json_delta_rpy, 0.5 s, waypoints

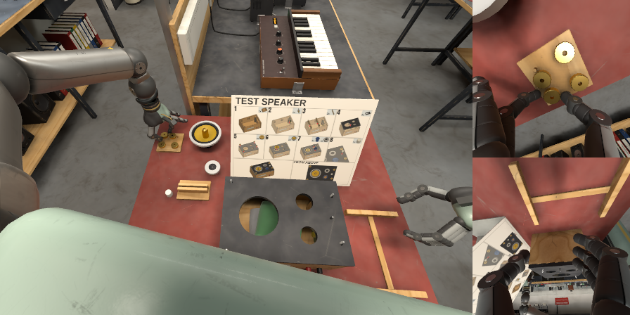R 363 -370 963, -6 57 -82, -99 -11 0, 70, tips 0 -45 145, 23 44 147, 0 43 147, -23 43 147. L 558 413 828, 0 1 -100, -92 40 1, 32, tips 0 25 145, 23 -99 132, 0 -25 147, -23 -102 129. Base. Camera 121 15 1474, 52 12 -85, 23 -97 0

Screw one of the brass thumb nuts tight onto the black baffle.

{"right": {"position": {"x": -0.1, "y": 0.1, "z": 0.2}, "thumb": {"thumb_x": 0.0, "thumb_y": 0.0, "thumb_z": 0.5}, "index": {"index_x": 0.0, "index_y": -0.4, "index_z": 0.0}, "middle": {"middle_x": 0.0, "middle_y": 0.1, "middle_z": 0.0}, "ring": {"ring_x": 0.0, "ring_y": 0.5, "ring_z": 0.0}}, "left": {"position": {"x": -2.0, "y": 0.7, "z": -2.6}, "rotation": {"roll": 0.1, "pitch": 0.2, "yaw": 0.0}, "grip": 0.06, "thumb": {"thumb_x": 0.0, "thumb_y": -15.5, "thumb_z": -4.6}, "index": {"index_x": 0.0, "index_y": -0.5, "index_z": -1.0}, "middle": {"middle_x": 0.0, "middle_y": 20.4, "middle_z": -6.7}, "ring": {"ring_x": 0.0, "ring_y": 3.5, "ring_z": 3.0}}, "base": {"forward": -0.1, "left": 0.0, "turn_left": 0.0}}
